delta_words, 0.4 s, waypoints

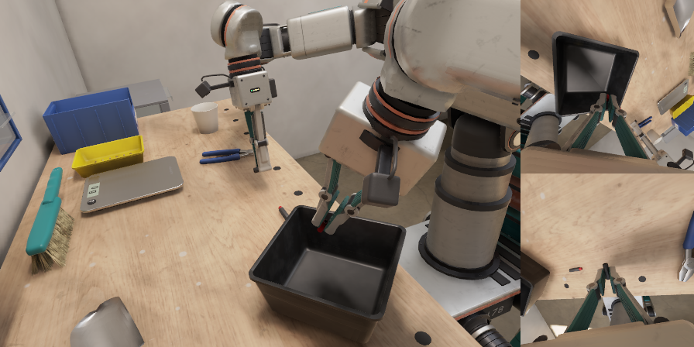R -33 341 641, 8 97 -22, -29 23 93, 11. L 59 289 372, -30 89 35, -80 -43 41, 6. Camera 404, -5 50 87, 99 11 0

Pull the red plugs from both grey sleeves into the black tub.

R down 22 away 4 tipaway 13 cw 35 close 11 L left 5 down 69 away 5 tipaway 0 close 6
